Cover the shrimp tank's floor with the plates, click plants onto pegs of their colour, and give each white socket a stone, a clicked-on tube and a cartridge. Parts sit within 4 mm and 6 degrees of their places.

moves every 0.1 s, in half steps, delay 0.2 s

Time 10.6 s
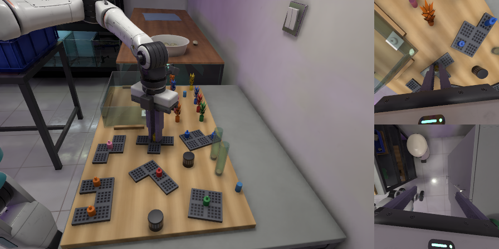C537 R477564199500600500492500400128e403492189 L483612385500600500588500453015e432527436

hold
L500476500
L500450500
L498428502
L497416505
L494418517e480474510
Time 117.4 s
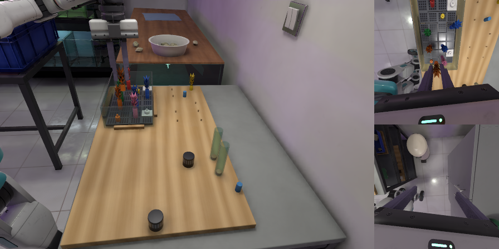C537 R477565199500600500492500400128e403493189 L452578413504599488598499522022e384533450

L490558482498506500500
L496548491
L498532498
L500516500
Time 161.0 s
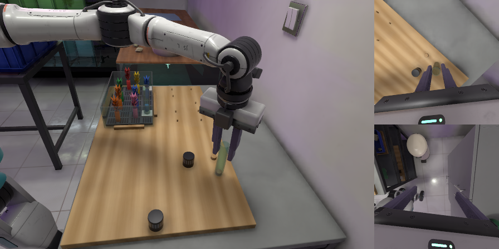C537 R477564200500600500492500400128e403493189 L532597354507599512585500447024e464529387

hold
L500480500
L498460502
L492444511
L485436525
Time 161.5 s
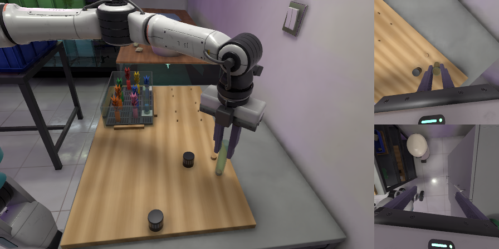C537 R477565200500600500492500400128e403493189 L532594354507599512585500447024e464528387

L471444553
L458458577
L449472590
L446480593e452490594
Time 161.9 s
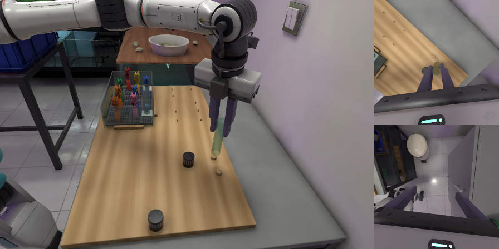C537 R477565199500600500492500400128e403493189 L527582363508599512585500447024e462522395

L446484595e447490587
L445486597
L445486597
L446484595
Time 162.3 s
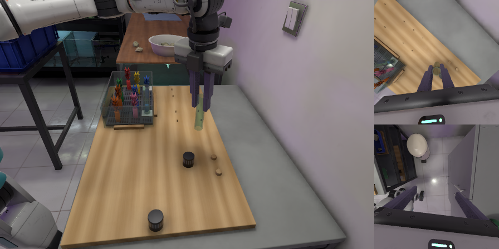C537 R477565199500600500492500400128e403493189 L515577383508599512585500447024e451520417

L446482593
L446484595
L448484595
L448484595
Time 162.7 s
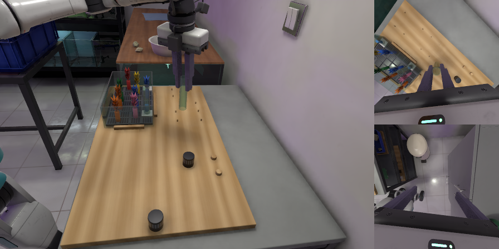C537 R477565199500600500492500400128e403493189 L504574401508599512585500447024e436521432

L446484595
L446484595
L448484593
L448484595
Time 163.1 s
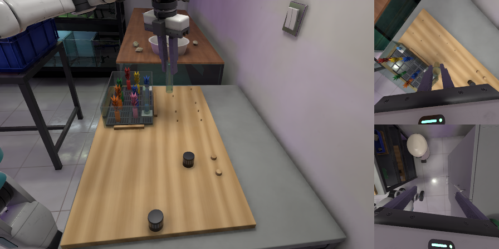C537 R477565199500600500492500400128e403493189 L490570425507599511585500447024e420524443

L446484595
L446484595
L448490595
L449500592
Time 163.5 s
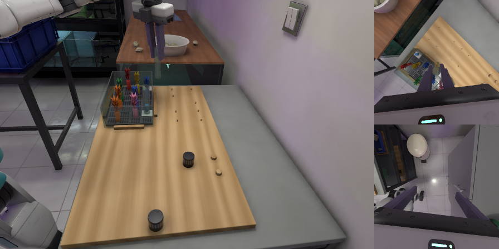C537 R477565200500600500492500400128e403493189 L478566446507599511585500447024e406527448

L455516581
L464534564
L477550544
L487560526
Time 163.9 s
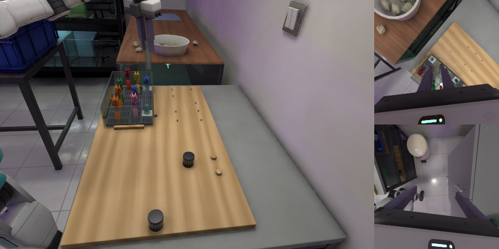C537 R477564200500600500492500400128e403493189 L468568465507599511585500447024e395530450

L494552511
Re500498500 L498538502e488512500
L500520498
L502506498
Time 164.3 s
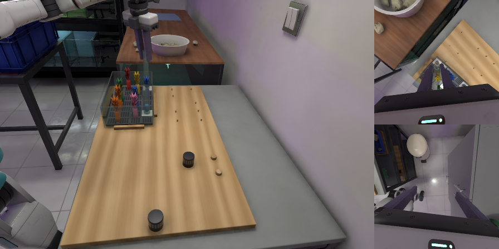C537 R477564200500600500492500400128e403493189 L465580470507599512585501447024e389532450

L500502500
hold
hold
L500516500
L500532500
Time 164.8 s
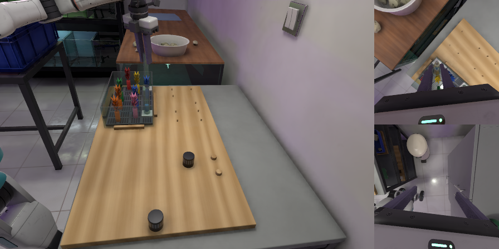C537 R477565199500600500492500400128e403492189 L465582470507599512585500447024e388533450

L498538500
L498534500
L500524500
L500516500
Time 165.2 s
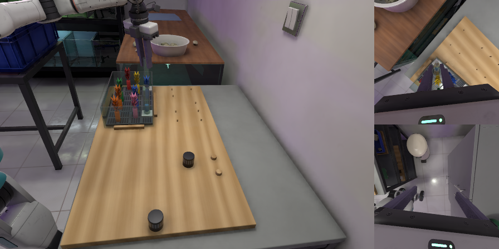C537 R477565200500600500492500400128e403492189 L465587470507599512585501447024e387534450

L500510500
L500504500
hold
hold
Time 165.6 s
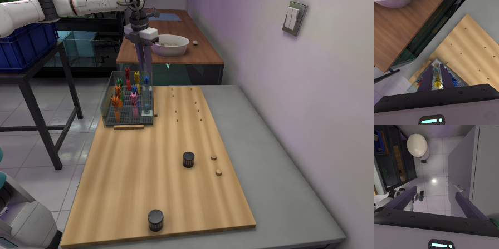C537 R477565199500600500492500400128e403492189 L465591470507599512585500447024e386534450

hold
L500510500
L500520500
L500526500
L498530500
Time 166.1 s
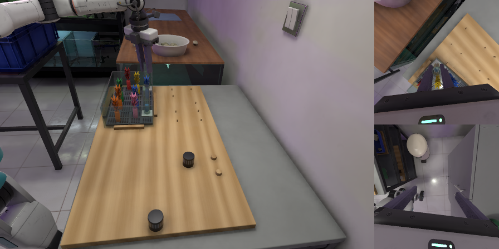C537 R477565199500600500492500400128e403492189 L465592470507599512585500447024e386534450

L498532500
hold
hold
L498518500
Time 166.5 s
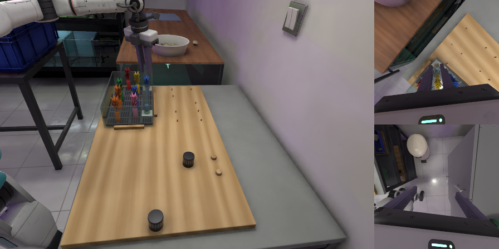C537 R477565199500600500492500400128e403492189 L465593470508599512585500447024e386533450

L498504500500500500510
L500500500
hold
hold
L500496500
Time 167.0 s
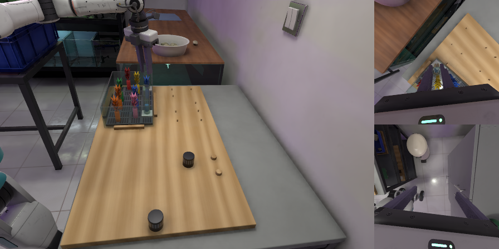C537 R477565200500600500492500400128e403492189 L465593470507599512585500447025e386534450

L500476500
L500450498
L502432492
L508426483500500502517
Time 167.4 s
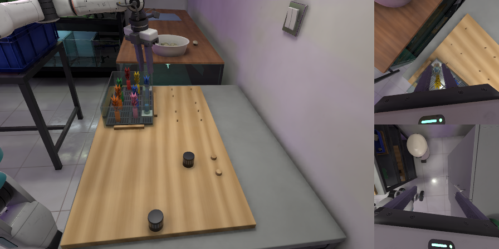C537 R477564200500600500492500400128e403492189 L465591470508599512585500447034e386533450

L519442459498500502500
L528464434
L534488415498500502500
L538506404497500504500
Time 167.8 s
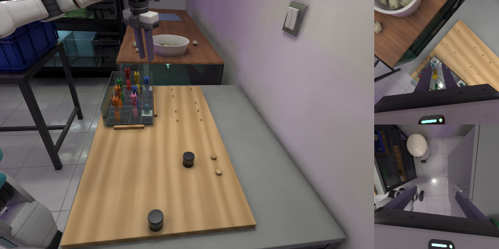C537 R477564199500600500492500400128e403492189 L467576465507599511585500447034e390532450

L541514400
L541514400496500501500
L541514400494502501500
Re498500500 L541514400495502503500e560482484
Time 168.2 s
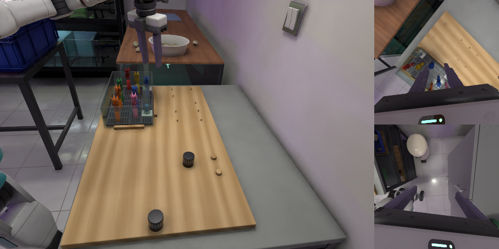C537 R477564199500600500492500400128e403492189 L475576445506599510585501447051e400529449

L541514400495500503500
L541512398496500501500
L539514400496500501500
L541514400496500501500
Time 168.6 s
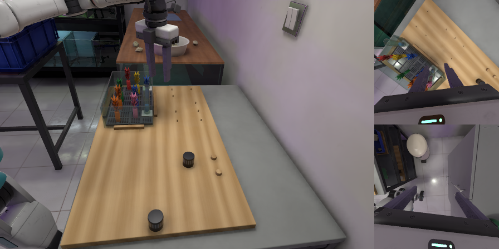C537 R477564199500600500492500400128e403492189 L485579423504600507585500447051e413526446

L541514400493500503500e570488459
L541514400e569484453
L541512402496500501500
L539514400496500501500
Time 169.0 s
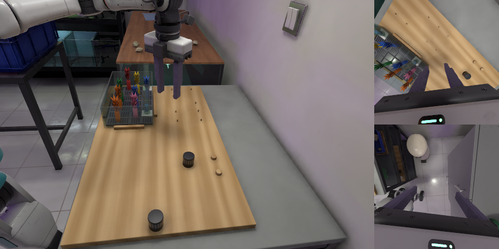C537 R477564199500600500492500400128e403492189 L494582401502600504585501447051e429523438

L541520402496500501500
L540526404
L534538415498500500500
L529552430496500499500
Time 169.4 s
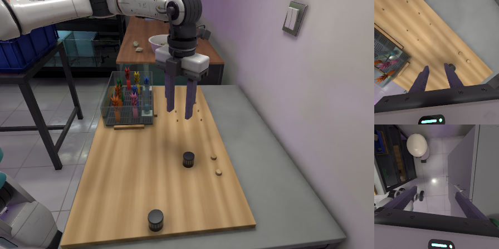C537 R477564199500600500492500400128e403492189 L503585379500600502585501447051e444522425

L519560455
L512560474
L504548489
L501534496
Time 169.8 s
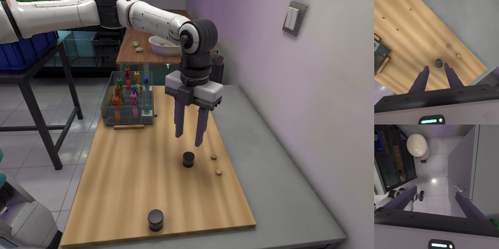C537 R477565199500600500492500400128e403492189 L509596363500600500585500447051e454526414

L502518500
L500508500
hold
hold
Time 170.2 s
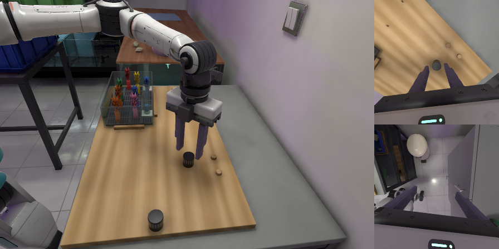C537 R477564200500600500492500400128e403492189 L510604362500600500585500447051e454530412

hold
L500518500
L500536498
L500536498
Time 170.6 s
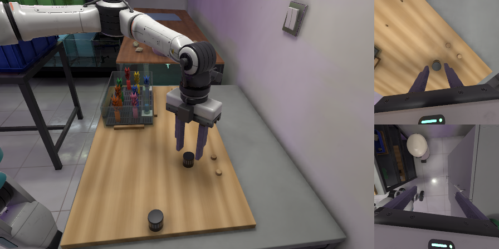C537 R477564199500600500492500400128e403492189 L510604362500600500585499447051e454530412

L500524500500500500460
L500512502500500500460
L500506500500500500460
hold
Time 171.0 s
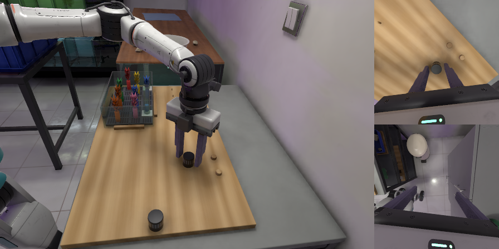C537 R477565199500600500492500400128e403492189 L510611362500600500585500447051e455533412

L500502500500500500464
hold
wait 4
L499478504
L494454509
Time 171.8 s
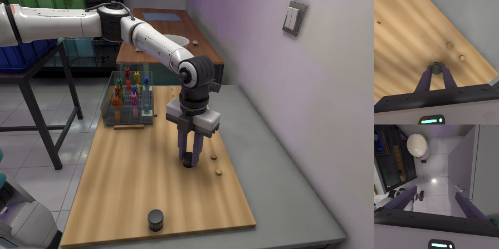C537 R477565199500600500492500400128e403492189 L510612362500600500585500447031e455533412

L482436527e482466529
L468434548
L458442567
L452452576
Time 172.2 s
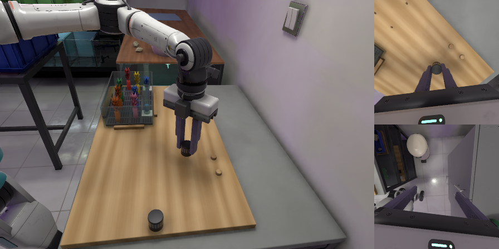C537 R477564199500600500492500400128e403492189 L507601366501600500585499447031e453529415

L449456577
L447458579
L449458579
L449460579
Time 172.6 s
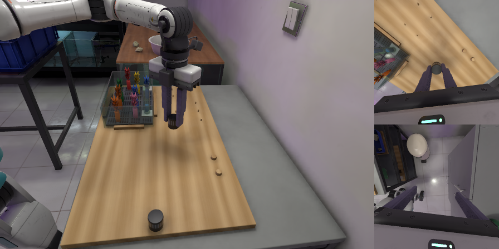C537 R477565200500600500492500400128e403492189 L496590382501600500585499447031e440525430

L449460579
L449458577
L452460574
L455464570
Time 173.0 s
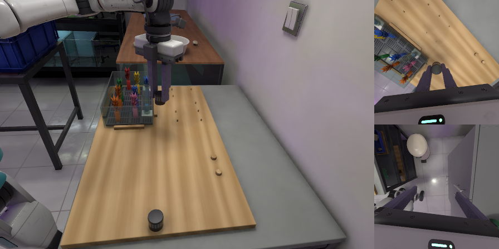C537 R477565199500600500492500400128e403492189 L485581400501600499585499447031e424525441

L460468563
L466474554
L473494541
L482514529
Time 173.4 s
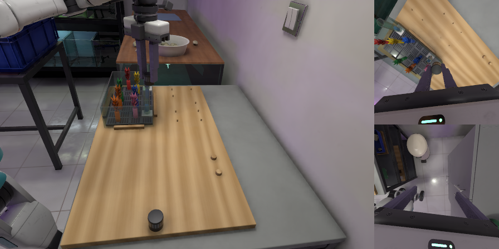C537 R477564200500600500492500400128e403492189 L475573415501600499585499447031e411526446

L491524514
L497524504
L500516500
hold
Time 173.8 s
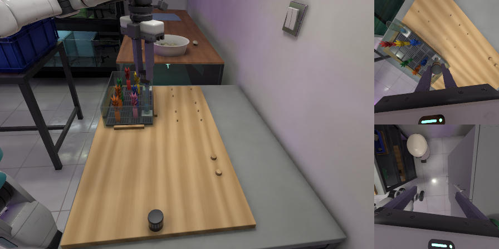C537 R477564200500600500492500400128e403492189 L471576420500600500585500447031e404528448

hold
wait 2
L504504501491500506500
L505508503481500512500
L503510505483500511500
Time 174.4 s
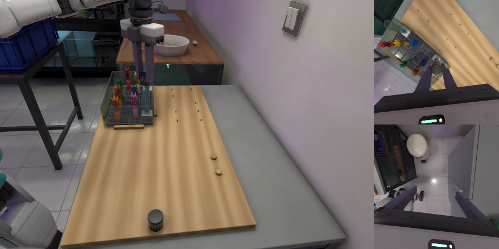C537 R477565199500600500492500400128e403492189 L471578420500600500585500447031e404528448

L502508502491500506500
L500506500
L498506498
L496506497
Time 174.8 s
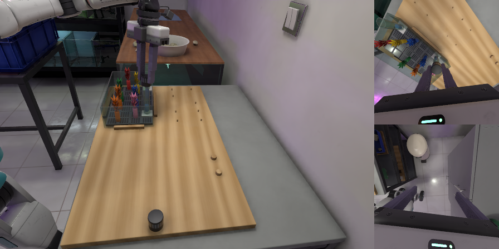C537 R477564200500600500492500400128e403492189 L472579421493599489585500447031e406528448

L497504495
L497506495505500497500
L498508498509500494500
L498510498512500492500
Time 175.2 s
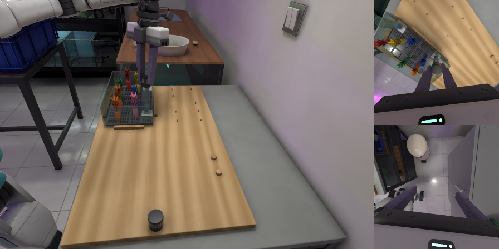C537 R477564199500600500492500400128e403492189 L472580420493599489585500447031e406528448

L498512498512500492500
L498512498507500493500
L500512500503500496500
L500512500
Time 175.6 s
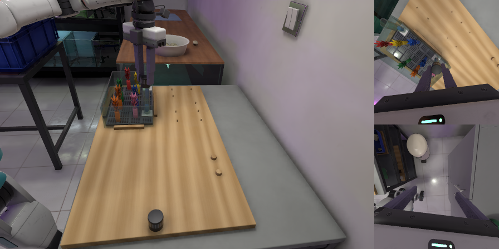C537 R477565199500600500492500400128e403492189 L472580420499600498585500447031e404528448

L500512500500500500500
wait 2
L498506500
L496502499
L498502498
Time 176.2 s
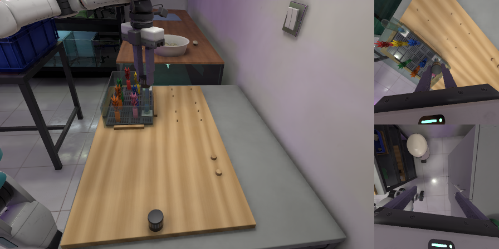C537 R477565199500600500492500400128e403492189 L472580420500600500585500447031e404528448

hold
L502500498
L504500499
hold
